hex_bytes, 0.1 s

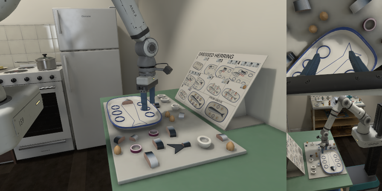R 12 243 677, 0 100 1, -41 1 -91, 70. Camera 327, -1 29 96, 100 4 0

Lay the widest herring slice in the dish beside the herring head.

8F38F28217FD7FF69E5D9
